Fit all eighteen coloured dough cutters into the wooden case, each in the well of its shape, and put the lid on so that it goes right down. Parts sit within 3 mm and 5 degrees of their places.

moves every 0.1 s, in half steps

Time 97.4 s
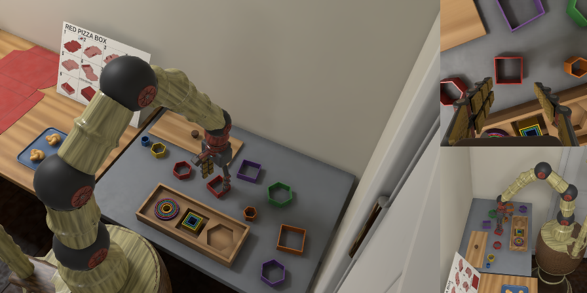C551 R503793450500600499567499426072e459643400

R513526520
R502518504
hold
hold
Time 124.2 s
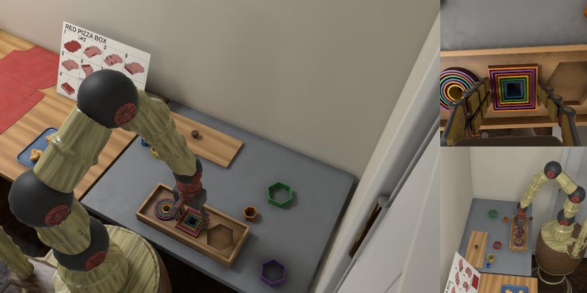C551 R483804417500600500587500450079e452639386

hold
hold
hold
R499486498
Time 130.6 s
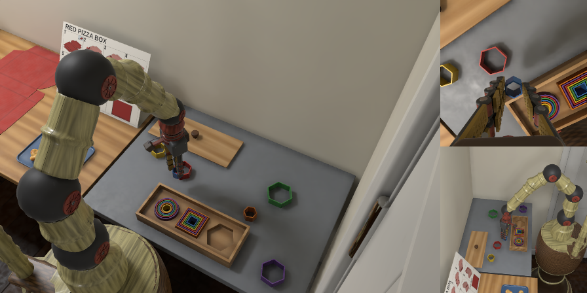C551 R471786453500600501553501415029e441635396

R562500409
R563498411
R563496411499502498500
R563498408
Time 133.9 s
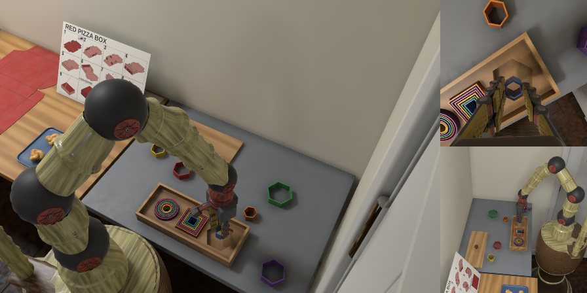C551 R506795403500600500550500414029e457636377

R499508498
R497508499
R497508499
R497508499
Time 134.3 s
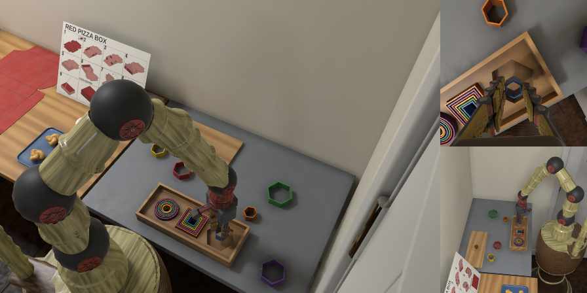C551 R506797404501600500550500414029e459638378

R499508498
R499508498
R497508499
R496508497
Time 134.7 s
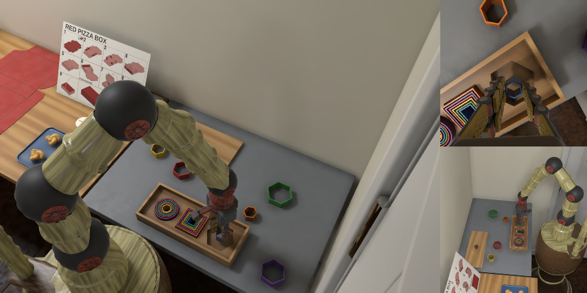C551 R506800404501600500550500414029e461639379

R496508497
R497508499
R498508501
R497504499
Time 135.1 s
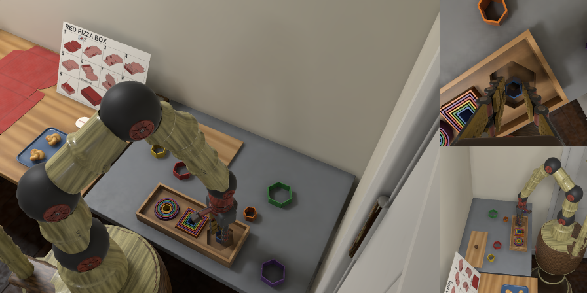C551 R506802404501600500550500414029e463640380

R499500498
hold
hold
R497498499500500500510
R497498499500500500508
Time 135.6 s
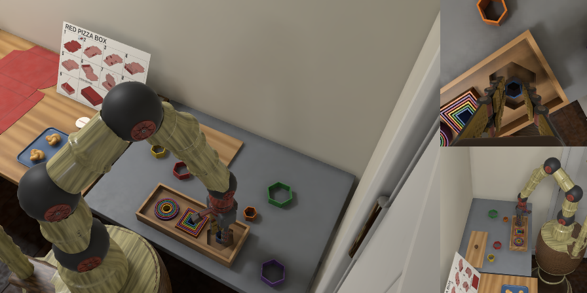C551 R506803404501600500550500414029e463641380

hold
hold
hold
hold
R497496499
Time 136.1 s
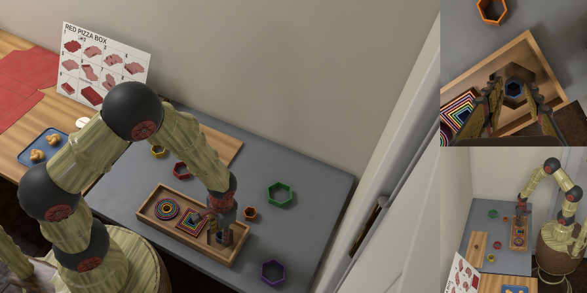C551 R506803404501600500550500414038e463641380

R497478499
R500454500
R521444518500492500500
R548450542500480500515
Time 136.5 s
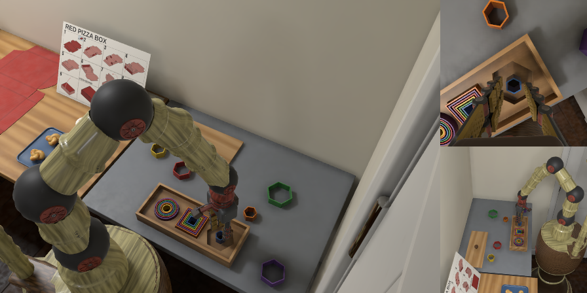C551 R507795405501600500552500415038e459637378

R572466563500472500500
R581486572499470503500
R579500568499470503500
R572508561500472500500
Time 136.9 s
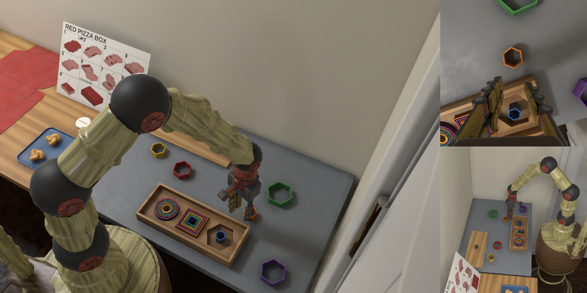C551 R524792420499600499569500428041e468641385

R548516542501482497500
R523524521503492496500
R506520506
hold
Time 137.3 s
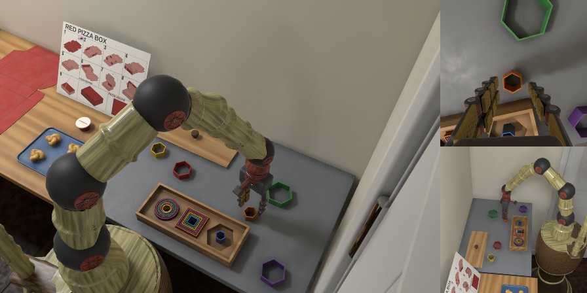C551 R531796426500600500575500434053e474646390

hold
R495514498500502500500
R493532499
R493538499
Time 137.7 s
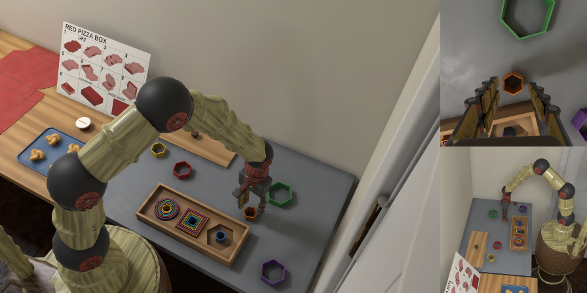C551 R531801426500600500575500434053e477649392

R497526499502500499482
R496514497
R497504499
R497498499
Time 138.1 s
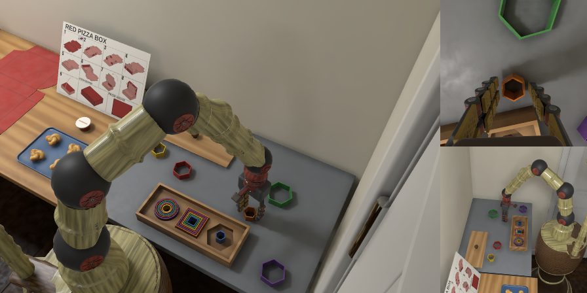C551 R531805426500600500575500434051e478651393

hold
hold
hold
hold
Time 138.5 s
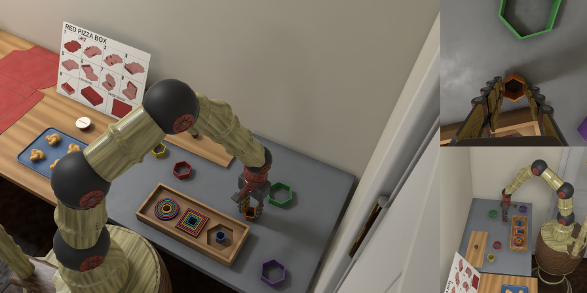C551 R531805426500600500575500434039e478651393

hold
R497470499
R495442496500502500500
R480420484500506500500
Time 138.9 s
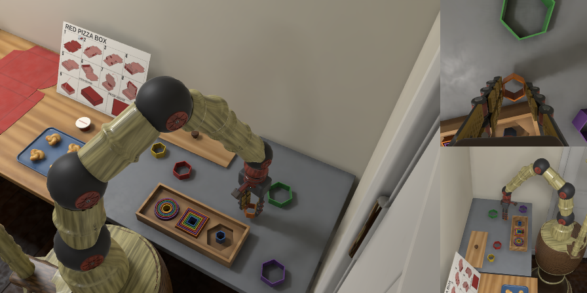C551 R530797425500600500574500433039e475647391

R460420465500514500500
R439440447500522500500
R424468432500528500500
R418492426498530501500
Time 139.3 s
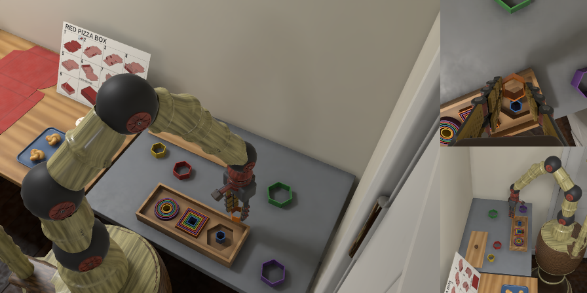C551 R517787414502600501561500421039e461637381

R423504431498528501500
R439516447498520501500
R458522466498512501500
R480522484
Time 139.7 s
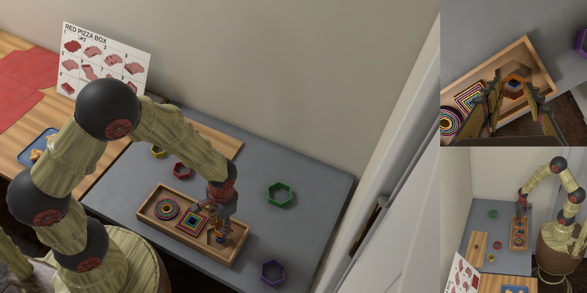C551 R506791404501600500551500414039e454634376

R494514494
R498506496
R498502496
hold
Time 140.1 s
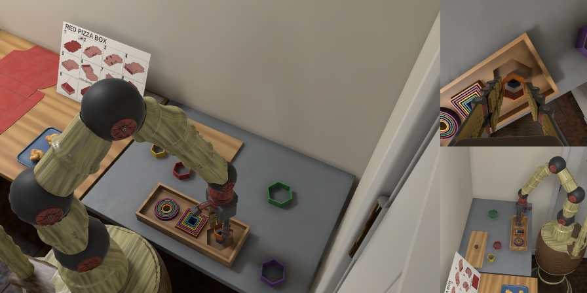C551 R506793403501600500551500414039e456635376

R497498499
hold
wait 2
R497498499
R497502499
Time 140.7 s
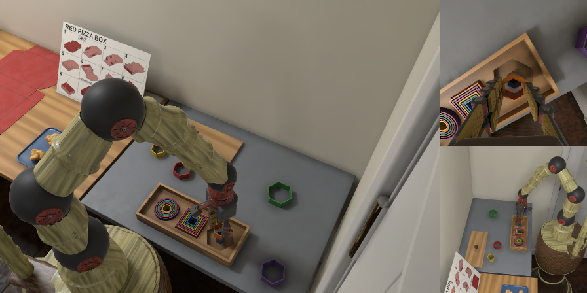C551 R506793404501600500551500414039e456636377

R497506499
R499508498
R499508498
R499508498
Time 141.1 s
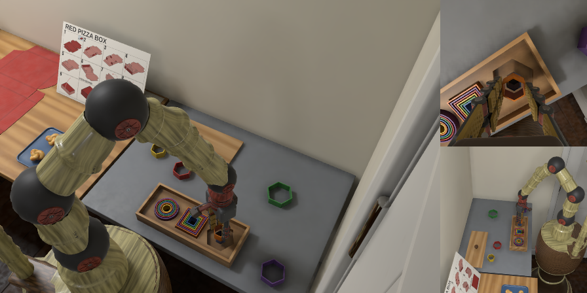C551 R506795404501600500551500414039e457637377

R497508499502500499500
R497508499
R497508499
R497508499
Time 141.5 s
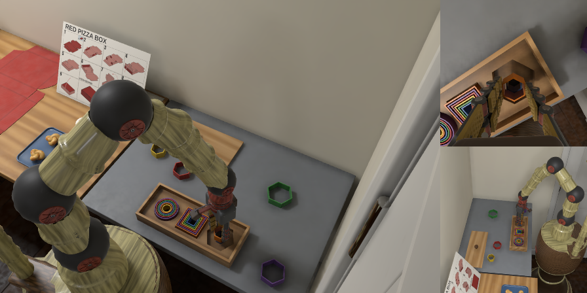C551 R506798404501600501551500414039e459638378

R497508499
R499508498
R499508498
R496508497
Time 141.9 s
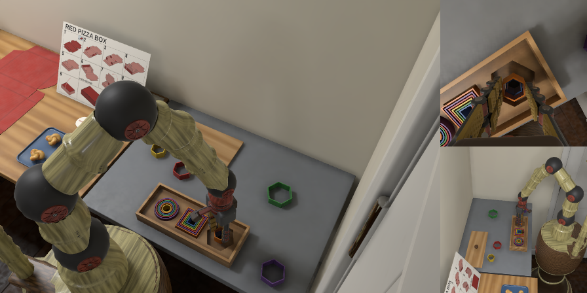C551 R506800404501600501551500414039e461639379

R496508497
R497508499
R497506499
R497504499
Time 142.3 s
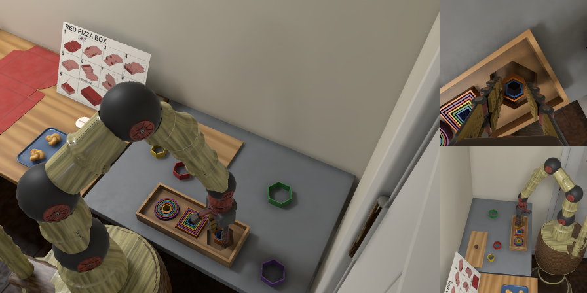C551 R506802404501600501551500414039e462640380

hold
hold
R499496498500500500510
R499496498500500500508
hold
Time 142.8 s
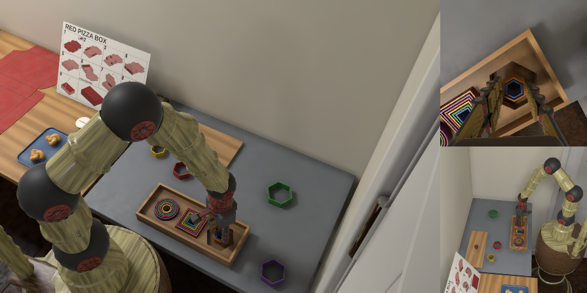C551 R506803404501600501551500414039e463641380

R497498499
hold
hold
hold
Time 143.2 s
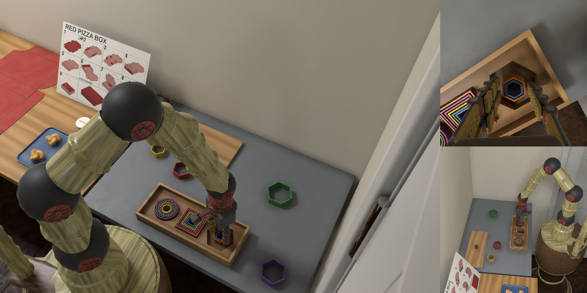C551 R506803404501600501551500414047e463641380

hold
hold
R497478499
R496452502
R481442524500502500500
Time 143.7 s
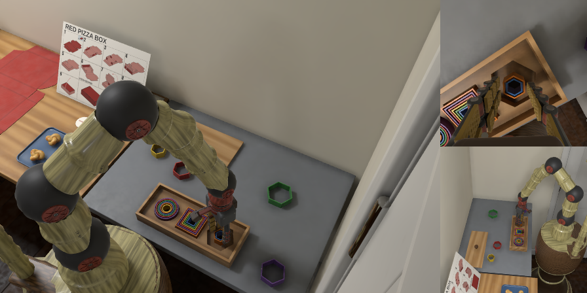C551 R505797404501600501550500414047e457636378

R460448556500506500515
R447466582498506501500
R441484592498506501500
R440496595501506502500
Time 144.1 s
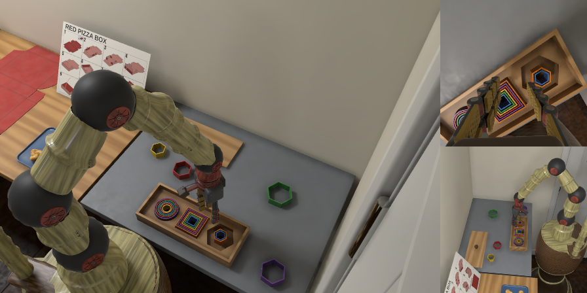C551 R496791419502600499547499412048e451635382

R439496593503508501500
R441496592503508501500
R439498593502508504500
R440500595502508504500
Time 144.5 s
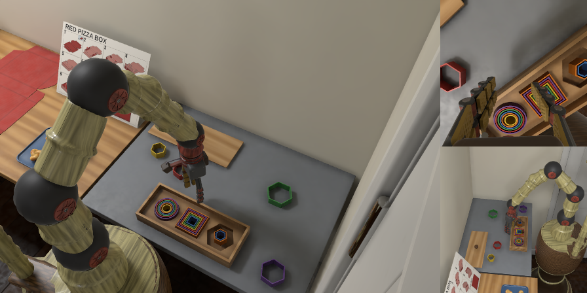C551 R483791440502600499542499409062e447636391

R440498595501506502500
R440498595503506501500
R439498593504508503500
R439498593504508503500
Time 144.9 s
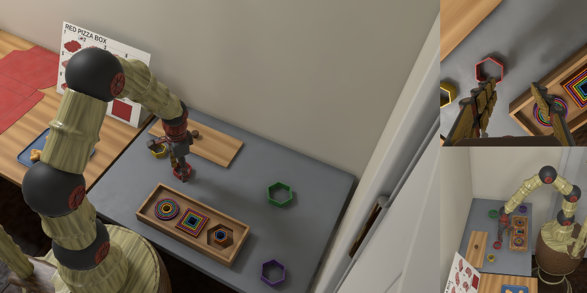C551 R469791463501600499536499407062e441640405

R440498595501508502500
R440500595501508502500
R440500595502506504500
R445502590504506503500
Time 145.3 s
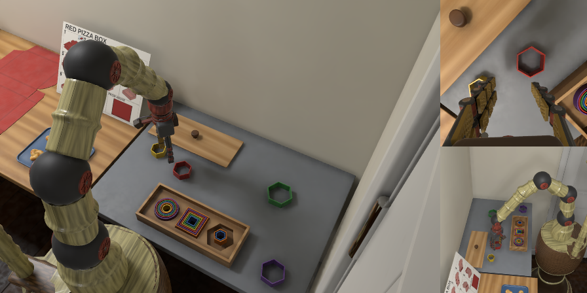C551 R457791481501600499532499405062e438643414

R449508581
R462518560503502501500
R481528531
R493524508
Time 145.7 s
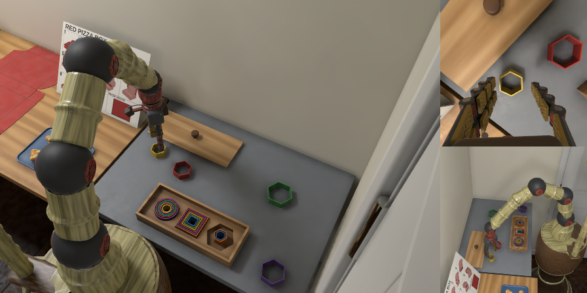C551 R449795494501600499530499405062e435649423

R499510498
hold
hold
hold
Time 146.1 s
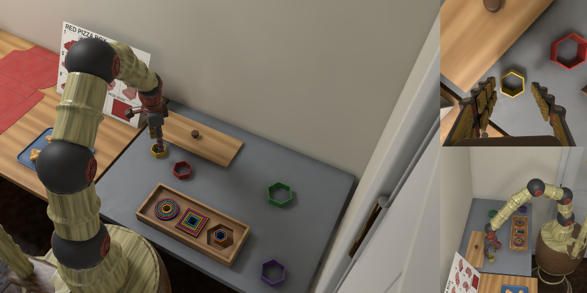C551 R449796494500600500530500405062e435650424

hold
hold
R505498497
hold
R504496498
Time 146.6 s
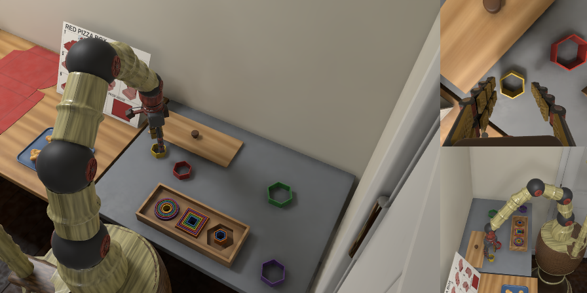C551 R449797494500600500530500405062e435650424

hold
hold
R493514499
R489532501500502500500
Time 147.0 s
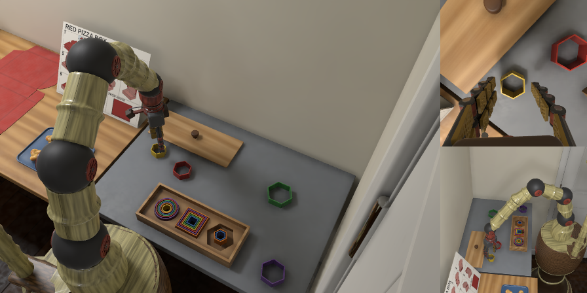C551 R449798495500600500530500405062e435650425

R493536499
R499526498500500500482
R501514497
R500506496
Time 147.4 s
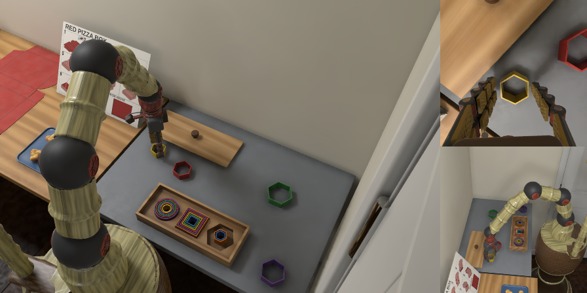C551 R448804495500600500529499404062e435654428

hold
hold
hold
hold
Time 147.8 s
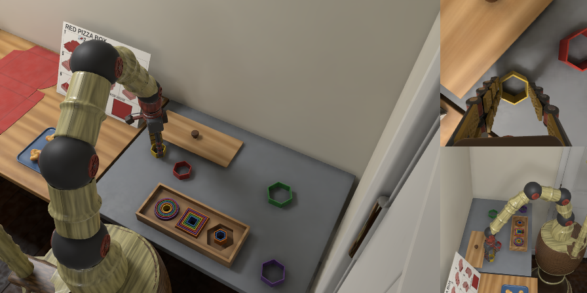C551 R448805495500600500529500404049e435655428

hold
hold
R501472497
R503448494
R511424483
